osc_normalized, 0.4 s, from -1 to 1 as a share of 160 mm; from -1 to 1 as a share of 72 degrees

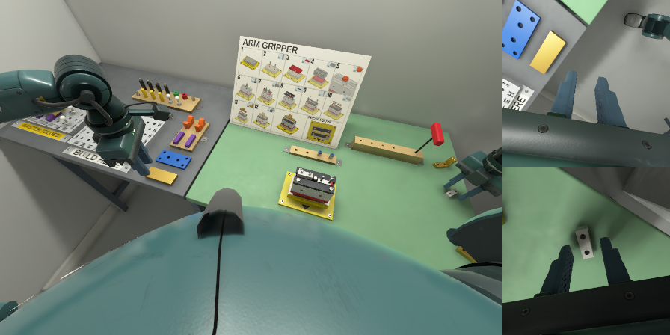R 321 -656 27, -1 1 -100, -95 -30 0, 35. L 399 211 182, 0 0 -100, -100 -1 0, 24. Base. Head -6 55. Camera 101 -8 560, 57 -6 -82, -11 -99 0

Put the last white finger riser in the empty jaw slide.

[0.008, -0.016, -0.049, -0.007, -0.006, -0.001, 0.37, 0.000, 0.000, 0.000, 0.000, 0.000, 0.000, 0.56, 0.000, 0.000, 0.000, 0.000, 0.000]
